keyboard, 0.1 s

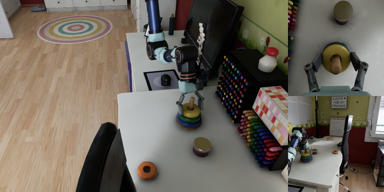R 200 634 690, 14 90 -41, -95 0 -33, 80. Camera 705, 0 63 78, 100 0 0

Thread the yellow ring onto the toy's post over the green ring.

> f1 q1 z16
